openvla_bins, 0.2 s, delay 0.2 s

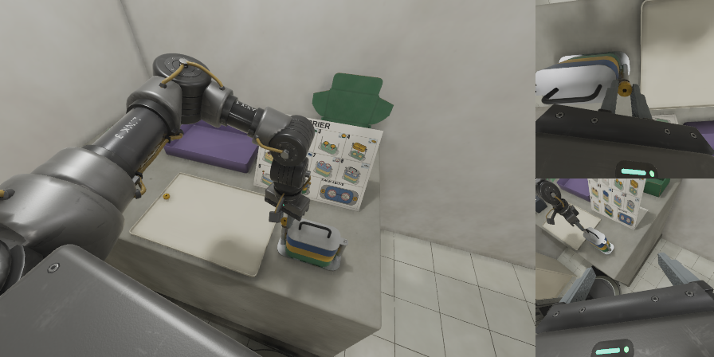R 447 99 297, -31 2 95, 90 -31 30, 110. L 50 122 664, 0 69 73, -80 -43 41, 22. Base. Camera 710, 0 -69 -73

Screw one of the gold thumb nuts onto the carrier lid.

128 128 128 128 128 128 255 128 128 128 128 182 185 38 128 128 128
